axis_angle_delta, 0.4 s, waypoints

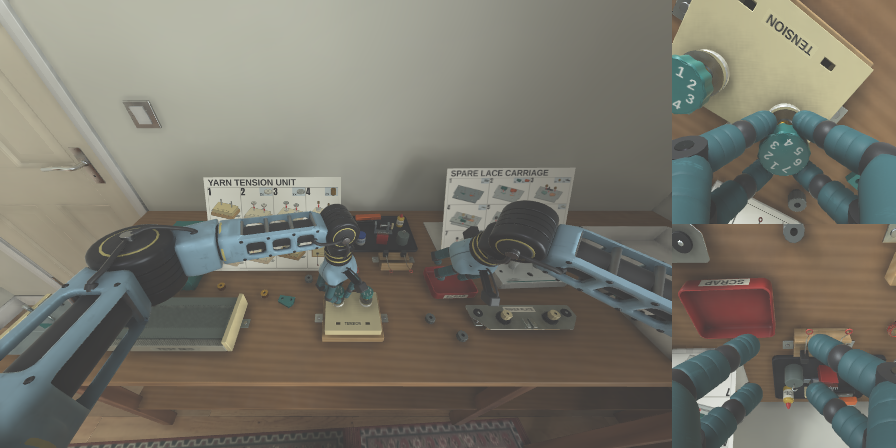R 468 -267 183, 42 0 -91, 0 100 0, 30, tips 19 -23 131, 19 23 131, -19 23 131, -19 -23 131. L 467 -7 94, 0 0 -100, -57 82 0, 9, tips 19 13 130, 19 -13 131, -19 -14 131, -19 13 131. Base. Head 0 40. Camera 139 -2 598, 76 0 -65, 0 -100 0

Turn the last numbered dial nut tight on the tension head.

right position: 0.0 -0.1 0.1; gripper: 3.0; thumb: 0.0 0.1 -0.1; index: 0.0 0.0 0.0; middle: 0.0 0.0 0.0; ring: 0.0 0.0 0.0
left position: 0.0 0.0 0.2; rotation: 0.00 0.00 1.00 50.6; gripper: 2.7; thumb: 0.0 0.8 0.0; index: 0.0 -0.9 0.0; middle: 0.0 -0.6 0.0; ring: 0.0 0.9 0.0
base: 0.0 0.0 0.0
